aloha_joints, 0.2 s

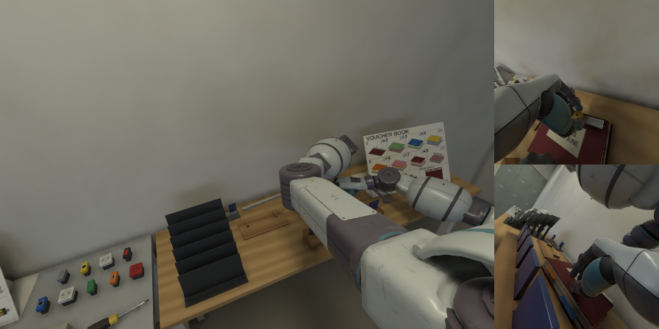R joints 44 31 -40 85 101 -39 -65, 733 -26 66, 25 53 -81, 34 74 58, 5, tips 21 46 153, 33 71 155, 9 72 154. L joints 87 6 -91 56 43 -94 115, 855 -3 76, 0 1 -100, -50 -87 -1, 15, tips 22 -41 153, 34 -76 154, 9 -76 154. Torso joints 533. Base. Camera 10 429 822, 83 -11 -55, -20 -97 -10
[1.516, 0.096, -1.591, 0.976, 0.743, -1.636, 2.002, 0.12, 0.022, -0.041, 0.153, 0.034, -0.076, 0.154, 0.009, -0.076, 0.154, 0.776, 0.543, -0.698, 1.483, 1.768, -0.689, -1.135, 0.05, 0.021, 0.046, 0.153, 0.033, 0.071, 0.155, 0.009, 0.072, 0.154, 0.533, 0.000, 0.000, 0.000]

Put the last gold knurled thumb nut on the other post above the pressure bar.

[1.515, 0.096, -1.591, 0.970, 0.741, -1.631, 1.999, 0.00, 0.024, -0.057, 0.148, 0.032, -0.068, 0.151, 0.008, -0.068, 0.151, 0.774, 0.537, -0.698, 1.473, 1.770, -0.690, -1.147, 0.16, 0.020, 0.032, 0.156, 0.034, 0.071, 0.155, 0.009, 0.071, 0.154, 0.533, 0.000, 0.000, 0.000]
